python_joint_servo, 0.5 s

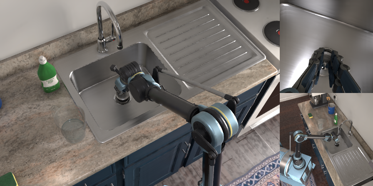R joints -48 15 123 0 70 -2, 715 509 813, 22 25 -94, 76 -65 1, 18. Camera -194 227 2229, 54 11 -84, 24 -97 3
arm.servo_j([-0.839, 0.261, 2.152, -0.006, 1.217, -0.031])
arm.gripper.move(0.018)

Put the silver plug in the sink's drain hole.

arm.servo_j([-0.836, 0.290, 2.201, -0.006, 1.217, -0.034])
arm.gripper.move(0.000)
